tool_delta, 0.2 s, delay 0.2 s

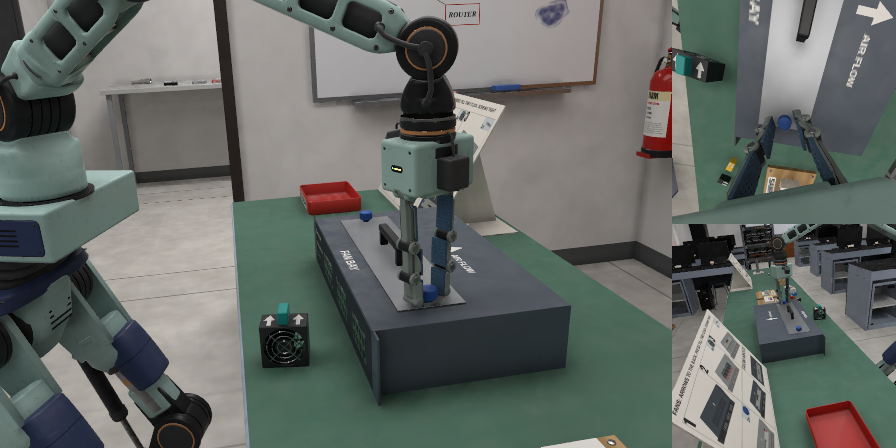R 101 304 669, 0 100 -1, 81 0 59, 34. Camera 332, -1 32 95, 100 4 0

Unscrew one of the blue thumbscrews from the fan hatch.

R500500501501500597500
